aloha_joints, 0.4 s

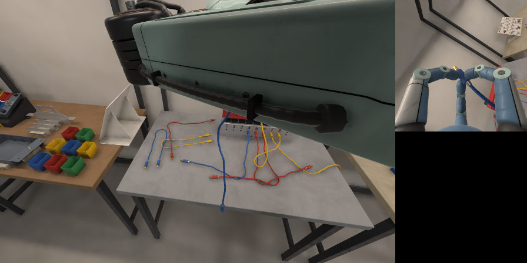R joints -53 3 92 -98 99 -83, 442 141 1528, 70 -71 7, 5 -5 -100, 14, tips 0 -13 132, 14 8 132, -14 8 132. Torso joints 305. Base. Camera 53 222 1565, 75 11 -66, 14 -99 0
[-0.918, 0.045, 1.602, -1.703, 1.730, -1.447, 0.10, 0.000, -0.013, 0.132, 0.014, 0.008, 0.132, -0.014, 0.008, 0.132, 0.305, 0.000, 0.000, 0.000]

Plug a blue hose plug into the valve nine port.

[-0.918, 0.045, 1.601, -1.702, 1.730, -1.447, 0.00, 0.000, -0.012, 0.132, 0.002, 0.007, 0.125, -0.001, 0.006, 0.124, 0.305, 0.000, 0.000, 0.000]
